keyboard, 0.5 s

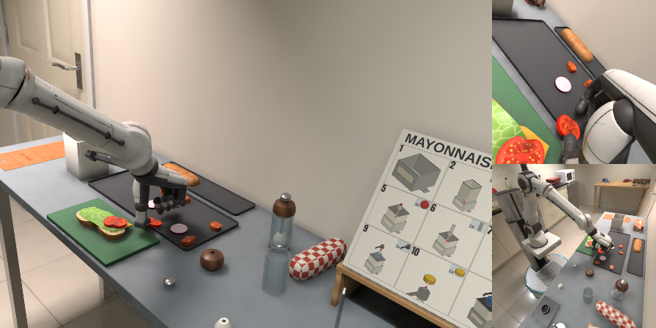R -188 613 1001, -1 100 0, 35 1 94, 27, tips 23 33 155, 23 100 157, 9 61 106, -14 57 94, -30 56 85. Base. Camera 632, 3 40 92, 100 -8 0

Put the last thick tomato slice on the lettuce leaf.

> d8 f6 w22
